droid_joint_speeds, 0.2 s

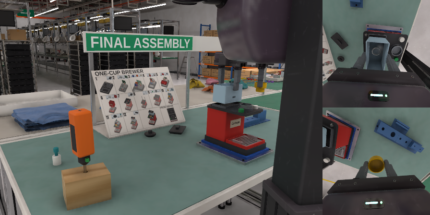R joints 112 39 -122 100 -69 13 -91, 495 -201 223, 0 0 -100, 86 -50 0, 47. L joints 110 9 -110 108 -68 13 -53, 384 -15 232, 0 1 -100, -87 -49 0, 57. Torso joints 840. Base. Camera -522 366 374, 96 -14 -23, -14 -99 1

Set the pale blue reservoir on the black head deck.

[0.00, 0.00, 0.00, 0.00, 0.00, 0.00, 0.00, 0.62, -0.03, -0.01, 0.00, -0.04, 0.03, -0.03, -0.01, 0.54, 0.000, 0.000, 0.000, 0.00]
